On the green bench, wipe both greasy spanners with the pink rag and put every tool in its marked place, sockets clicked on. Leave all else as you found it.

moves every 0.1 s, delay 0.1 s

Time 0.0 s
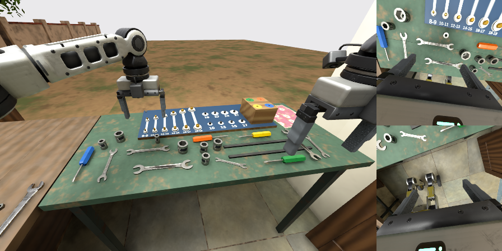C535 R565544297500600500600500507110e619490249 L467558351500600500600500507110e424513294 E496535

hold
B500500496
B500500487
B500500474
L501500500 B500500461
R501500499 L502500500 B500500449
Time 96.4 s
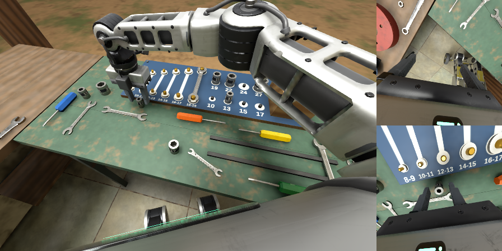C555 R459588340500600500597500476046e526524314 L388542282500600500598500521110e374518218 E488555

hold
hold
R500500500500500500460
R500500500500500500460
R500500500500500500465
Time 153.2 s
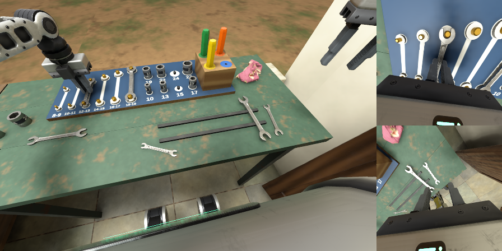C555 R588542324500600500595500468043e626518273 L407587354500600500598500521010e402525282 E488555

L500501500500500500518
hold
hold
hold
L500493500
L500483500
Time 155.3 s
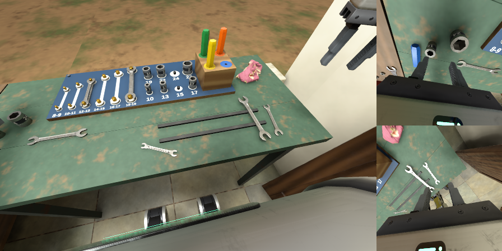C555 R588542324500600500595500468043e626518273 L355579303507595469598500522052e380522254 E488555

L472502473495499499500
L484501485
L494501495
hold
hold
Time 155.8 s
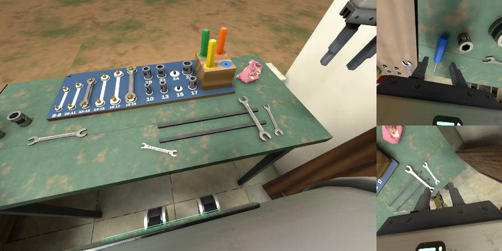C555 R588542324500600500595500468043e626518273 L344580293509593464597500523052e380523254 E488555

L500500500
L500503500
L500510500
L500518500
L500525500
L500523500
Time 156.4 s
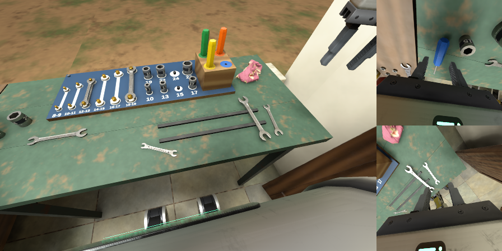C555 R588542324500600500595500468043e626518273 L344585293509593464597500523052e380526255 E488555

L500516500500501500500
L500508500
hold
hold
L500500500500500500460
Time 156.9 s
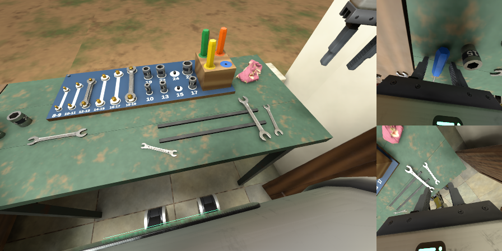C555 R588542324500600500595500468043e626518273 L344591293508593464598500522052e381528255 E488555

L500500500500500500460
L500500500500500500466
hold
L500498500
L500489500
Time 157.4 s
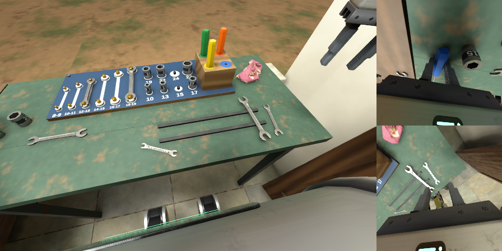C555 R588542324500600500595500468043e626518272 L344591293508593464598500522026e381528255 E488555

L501478500
L509467503502500500500
Re500501500 L519462507504501499500e492480482
L534469512507502498500
L547481516510502497500
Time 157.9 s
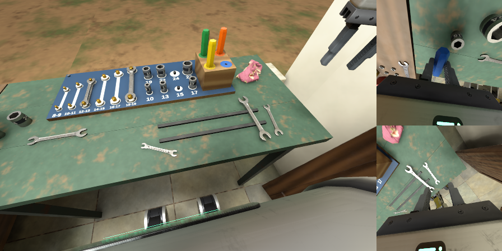C555 R588542324500600500595500468043e626519273 L352576296509595469598498520026e377520248 E488555

L553487518511503496500
L555488519512503496500
L556488519512503496500
L556488519512503496500e499495493
L555489518512503497500
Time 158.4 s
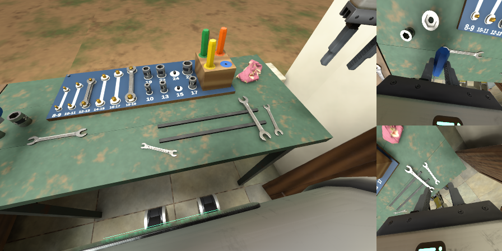C555 R588542324500600500595500468043e626519273 L381569306513599490598489513026e375519240 E488555

L555488518513503497500
L556488518513503497500
L556488518512503497500
L556488518512504497500
L556487517513504497500
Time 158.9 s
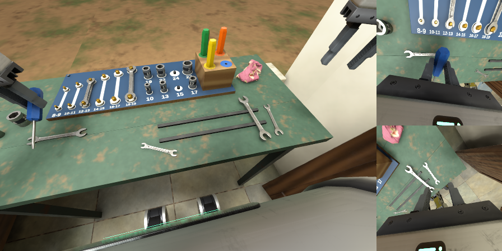C555 R588541324500600500595500468043e626519273 L411562315517598511598483504026e376518242 E488555

L556487516513503498500e505494516
L555487516513503498500e508492521
L555487517513503498500e509492523
L555487517513503498500
L555486517513503499500
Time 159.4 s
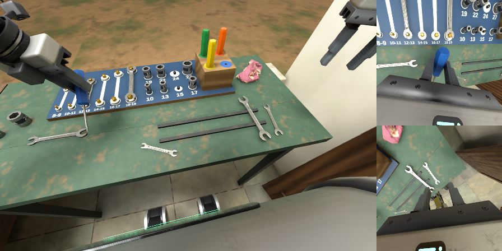C555 R588542324500600500595500468043e626519273 L441556324521592533598480494026e380514254 E488555

L555486516513504499500
L555486517513503499500
L554486518513503499500e526489534
L554486519513503499500
L553485520513503500500
